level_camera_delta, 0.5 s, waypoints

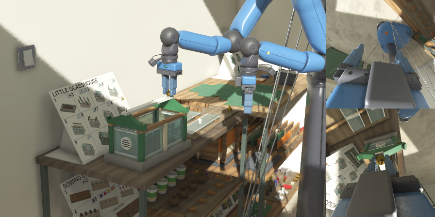R 28 509 2014, 0 100 0, 77 0 -64, 25. L 314 519 1834, 0 100 0, 8 0 100, 94. Base. Camera 734, 0 28 96, 100 -1 0

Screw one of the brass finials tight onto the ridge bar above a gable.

R500501501500511500510 L500500500 B500500500
